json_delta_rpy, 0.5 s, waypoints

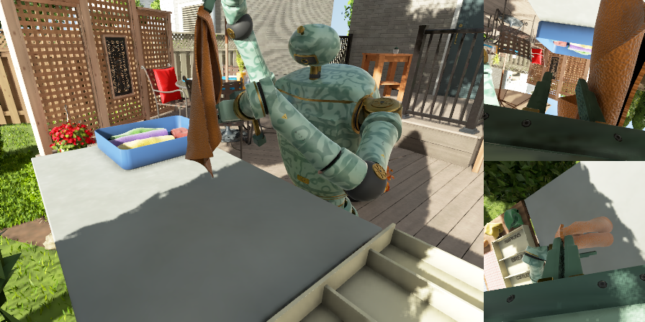R 560 -33 1310, 50 21 -84, -14 -94 -32, 4. L 529 -6 1036, -18 -89 -42, 98 -20 1, 34. Base. Camera 975 620 1232, -58 -72 -39, -78 62 1

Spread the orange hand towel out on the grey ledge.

{"right": {"position": {"x": -0.1, "y": 0.2, "z": 0.2}, "rotation": {"roll": 0.0, "pitch": 0.0, "yaw": -0.1}}, "left": {"position": {"x": 12.5, "y": -2.3, "z": 0.8}, "rotation": {"roll": -0.3, "pitch": 0.2, "yaw": 0.0}, "grip": 0.33}, "base": {"forward": 0.0, "left": -0.1, "turn_left": 0.0}}
